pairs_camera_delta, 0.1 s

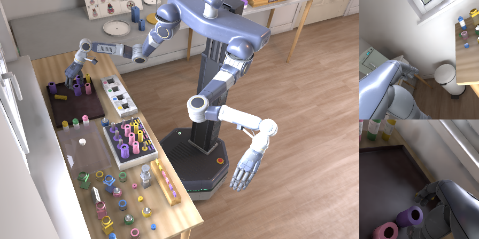R -585 -196 1974, -6 67 74, -66 53 -54, 48, tips 15 15 124, 24 78 126, 6 78 126, -10 40 66, -21 39 60. L 243 237 1429, -18 78 61, 53 -44 72, 96, tips 15 12 123, 21 -106 124, 4 -106 125, -13 -107 122, -28 -104 102. Base. Camera 1442, 7 -67 -74

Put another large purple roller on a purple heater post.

R: position x=-1 y=+11 z=+13 rotation rx=+0.0 ry=+0.0 rz=+0.0 grip=+1 thumb thumb_x=+0 thumb_y=+0 thumb_z=+0 index index_x=+0 index_y=+0 index_z=+0 middle middle_x=+0 middle_y=+0 middle_z=+0 ring ring_x=+0 ring_y=+0 ring_z=-1 little little_x=+0 little_y=+0 little_z=+0 | L: position x=+0 y=+0 z=+0 | base forward=+0 left=+0 turn_left=+0.0
